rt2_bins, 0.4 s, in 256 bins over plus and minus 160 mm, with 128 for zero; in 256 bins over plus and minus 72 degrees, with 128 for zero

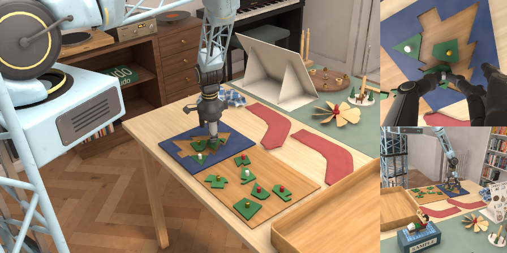R 749 92 56, 5 4 -100, 75 66 6, 7, tips 0 -16 175, 30 95 176, 0 14 177, -30 95 176. Camera -253 -632 861, 66 55 -52, 59 -80 -9

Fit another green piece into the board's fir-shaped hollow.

0 127 127 121 129 127 129 255 128 128 128 128 128 128 128 128 128 128 128 128
